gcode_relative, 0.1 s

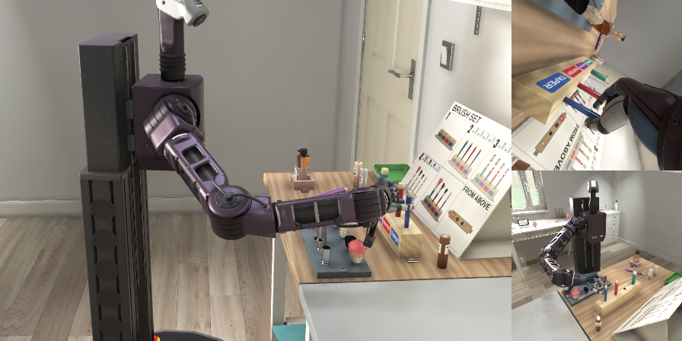R 608 -233 116, 87 41 -26, -42 91 1, 11, tips 13 22 104, 13 56 105, 6 36 62, -8 34 53, -18 34 47. Base. Camera 351 -1564 637, -5 95 -32, 100 6 1

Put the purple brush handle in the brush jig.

G91 G1 X-10.7 Y11.5 Z2.3 A-1.4 B2.2 C-0.1 S17.3
M100 (ring) 0.0 0.0 1.0
M100 (little) -0.1 0.0 0.9
